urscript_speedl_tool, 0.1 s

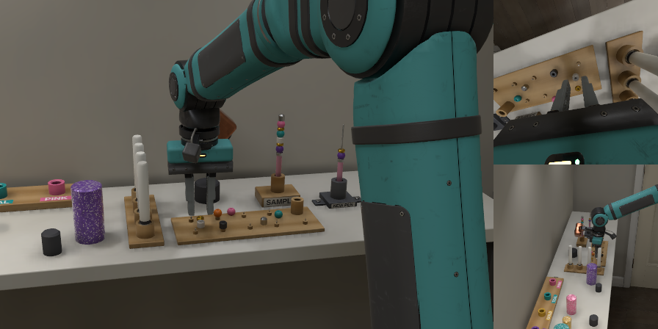R -74 450 998, 0 100 0, -99 0 -15, 23. Camera 1256, 1 34 94, 100 -2 0

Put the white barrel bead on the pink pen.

speedl(in_tool([0.006, 0.007, 0.034, 0.00, 0.00, 0.00]), a=5)
rq_move(203)
